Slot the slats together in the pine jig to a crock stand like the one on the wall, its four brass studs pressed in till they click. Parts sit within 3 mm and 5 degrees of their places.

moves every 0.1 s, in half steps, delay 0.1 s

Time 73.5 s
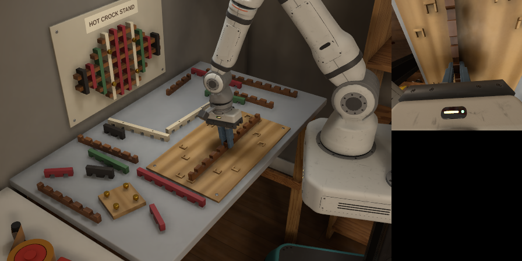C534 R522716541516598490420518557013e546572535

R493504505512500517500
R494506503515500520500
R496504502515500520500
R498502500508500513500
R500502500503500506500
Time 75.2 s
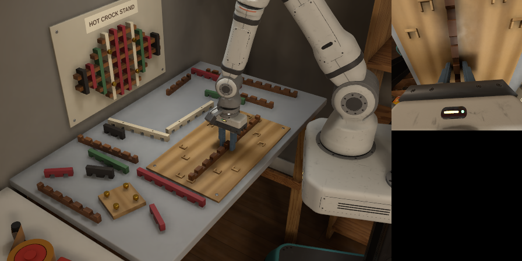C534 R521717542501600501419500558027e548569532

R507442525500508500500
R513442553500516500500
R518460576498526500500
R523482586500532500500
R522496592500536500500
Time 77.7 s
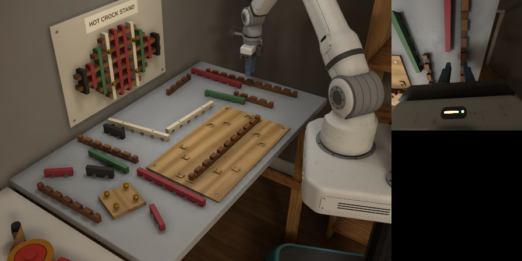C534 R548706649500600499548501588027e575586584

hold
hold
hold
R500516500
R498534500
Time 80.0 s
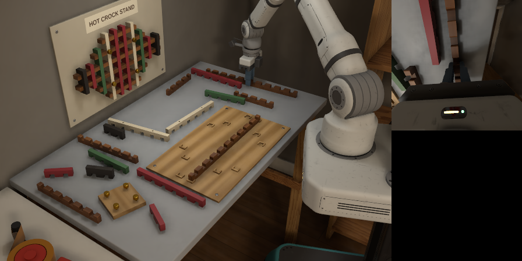C534 R548719652500600500552500585013e573595590

R493434475498490500500
R484432452496480501500
R475450433496472501500
R472474419496466501500
R469492411496464502500
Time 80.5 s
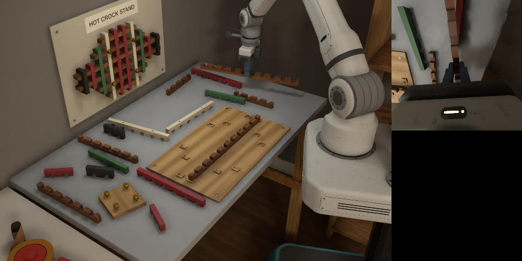C534 R544704641500600498538502593013e574584581

R469498411494464503500
R471498411494464501500
R469500411494464501500
R469500411496464501500
R471500413496464499500
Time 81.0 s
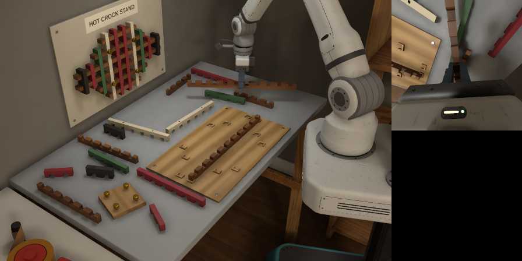C534 R536704617500600494504506600013e570575569

R471498413494464499500
R471498411494464499500
R471500411496464501500
R469500411496464501500
R469498413494464499500
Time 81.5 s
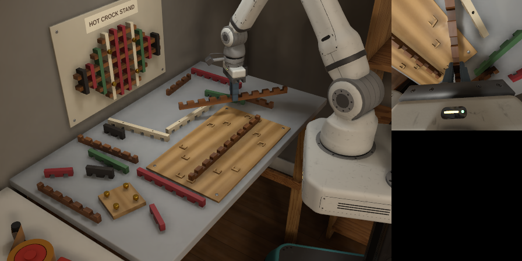C534 R528704593503600491471509595013e564571558

R471498413494464497500
R473500413496464499500
R471500411496464499500
R471500411496464499500
R471500413496466497500
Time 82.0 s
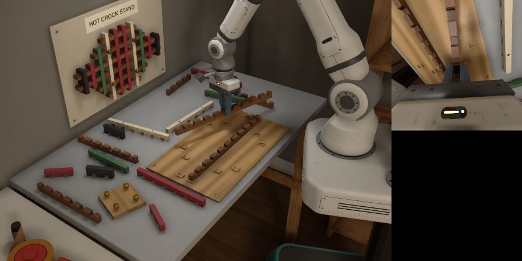C534 R520704569509599489441514579013e558568547

R473504413496466497500
R473512417496466499500
R484526436498474498500
R493534459498484498500
R498526482498492500500
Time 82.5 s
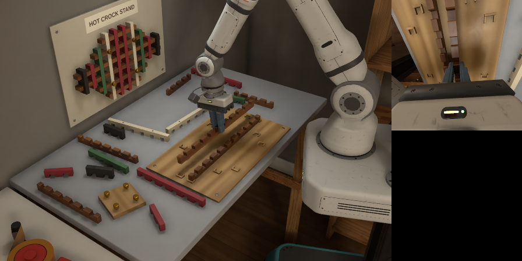C534 R515708549514599490421517559013e551569536

hold
R502500500
hold
R500502500
R498514498500500498500
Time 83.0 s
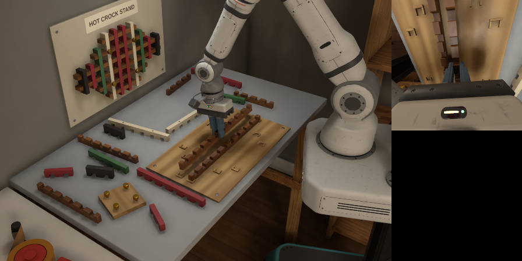C534 R514710548514599490420517557013e548570536

R498526498
R498526498
R498518498
R495508495
R491504493
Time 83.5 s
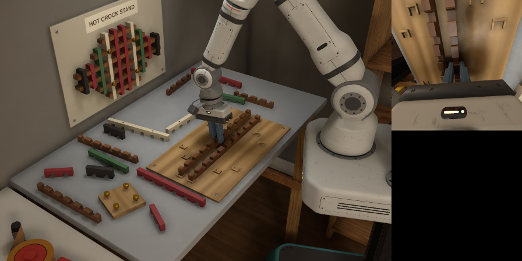C534 R514715547515598490420518557013e544574538

R490504499
R489502505500500502500
R491504505505502509500
R493504505510500517500
R494506503515500520500
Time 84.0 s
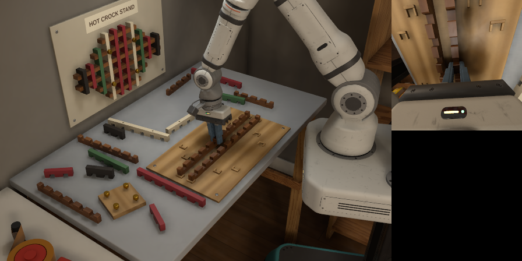C534 R513716547512599491419514558013e543574538

R496506502515500520500
R498502500508500513500
R500502500
hold
hold
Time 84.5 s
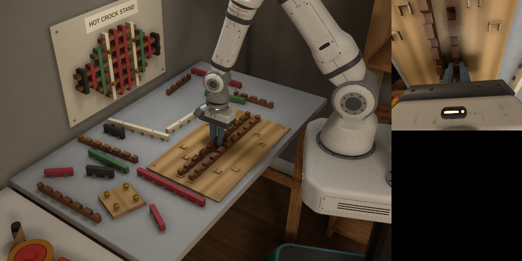C534 R513717547501600499419501558013e546572535

R500502500500500500514
hold
hold
hold
R500500500
hold
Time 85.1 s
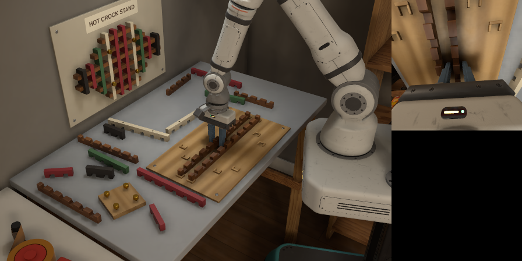C534 R513717547501600499419501558027e546572535

hold
hold
R500478500
R496454501
R478440499500492502500
R455444496500482500500
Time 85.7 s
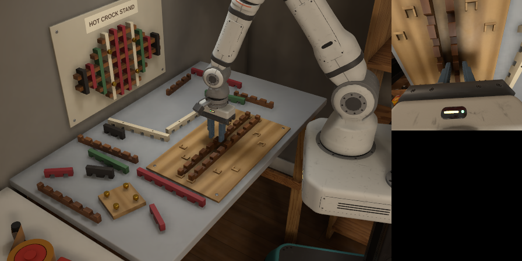C534 R512711547501600499418501557027e549569534

R439462496500474498500
R435482496500468500500
R433494496500464500500
R433498494500464500500
R431500495500464500500
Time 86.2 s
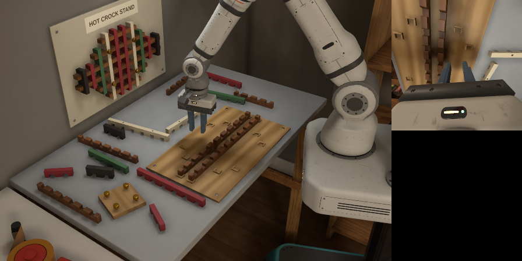C534 R495704546501600500406501533027e548569530

R431500495500464502500
R433500496500464502500
R433500496500464500500
R433498496500464500500
R433500494500464502500
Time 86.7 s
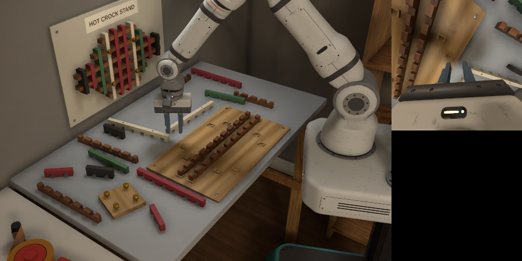C534 R477704545501600500400501499027e539576530

R433500494500462502500
R433500494500462500500
R431498497500464500500
R431498497500464502500
R433500494500464502500
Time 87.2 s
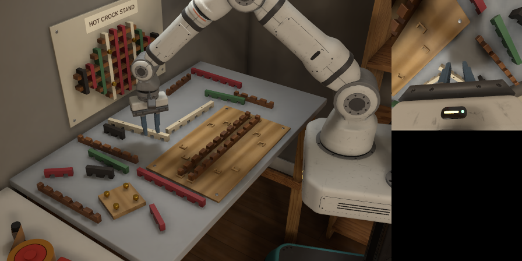C534 R459704544501600500406501465027e530585529

R433500494500464500500
R433500496500464500500
R433500496500464502500
R433500494500464502500
R433500494500464500500
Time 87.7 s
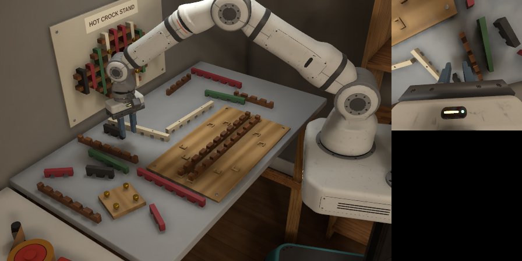C534 R440704542500600500423500436027e520596528

R433504494500464500500
R435508496500466502500
R445514497500470502500
R459518497500478502500
R480514499500488500500
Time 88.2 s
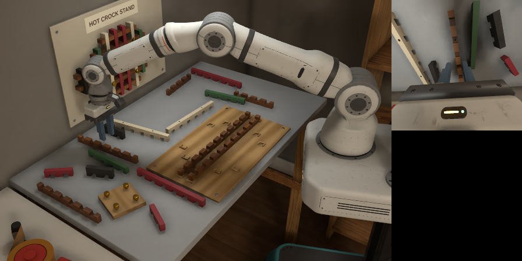C534 R424706541500600500446500416027e511614528

hold
hold
R500498500500500502500
hold
hold
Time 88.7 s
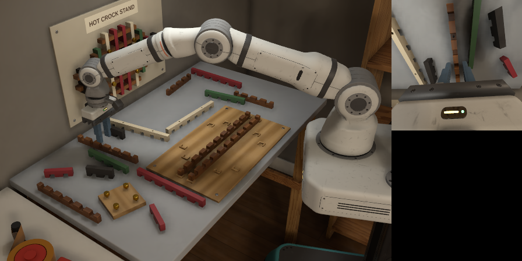C534 R422708541500600500449500414027e510618528

R504520499
R508540501
R508548501
R502540500
R500530500
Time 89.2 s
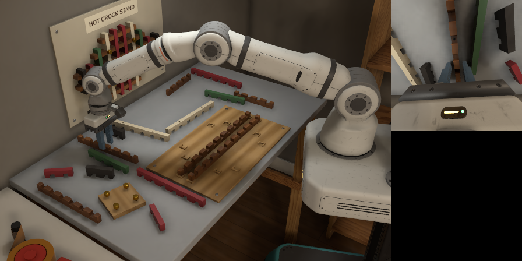C534 R424715541500600500449500414027e509620528

R500522500
R500510500
hold
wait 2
R500500500500500500473
hold
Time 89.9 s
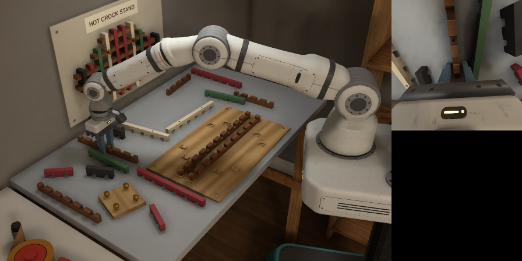C534 R423719541500600500449500414027e508623528

hold
hold
hold
hold
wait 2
R502478500
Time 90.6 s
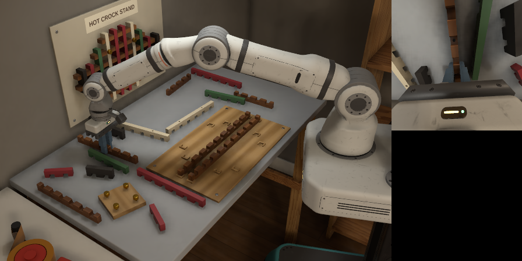C534 R423719541500600500449500414013e508623528

R504454501500498500500
R519436504500490500500
R537436505498480500500
R553450507496472501500
R564470508496466501500
